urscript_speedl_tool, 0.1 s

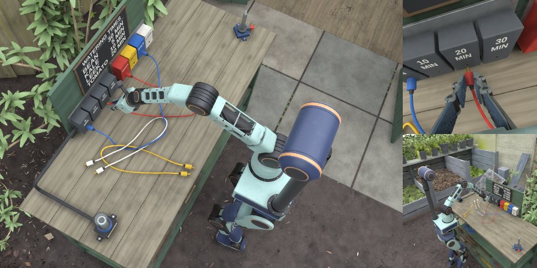R -298 1686 926, -55 79 28, 46 0 89, 18. Base. Camera 1777, 5 90 42, 100 -6 0

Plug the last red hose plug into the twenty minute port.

speedl(in_tool([0.016, 0.000, 0.015, 0.00, 0.00, 0.00]), a=5)
rq_move(255)
set_base([0.000, 0.000, 0.00])
